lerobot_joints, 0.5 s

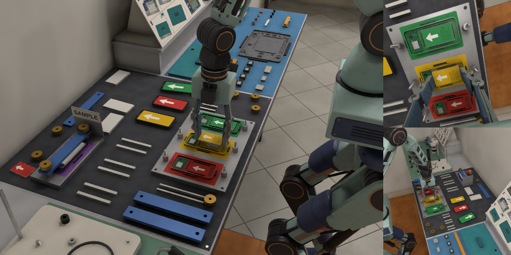R joints -5 32 26 125 -29 29 -37, 377 178 833, 0 0 -100, -100 0 0, 63. Torso joints 341. Base. Camera 141 936 1477, 28 -73 -62, -93 -36 0
{"j1.pos": -4.5, "j2.pos": 31.9, "j3.pos": 25.9, "j4.pos": 125.0, "j5.pos": -28.8, "j6.pos": 28.5, "j7.pos": -37.4, "grip.pos": 46, "t1.pos": 341.1, "forward.pos": 0.0, "left.pos": 0.0, "turn_left.pos": 0.0}

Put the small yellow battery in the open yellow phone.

{"j1.pos": -6.3, "j2.pos": 33.2, "j3.pos": 24.4, "j4.pos": 125.1, "j5.pos": -29.8, "j6.pos": 26.9, "j7.pos": -35.4, "grip.pos": 41, "t1.pos": 341.1, "forward.pos": -0.1, "left.pos": -0.2, "turn_left.pos": 0.0}
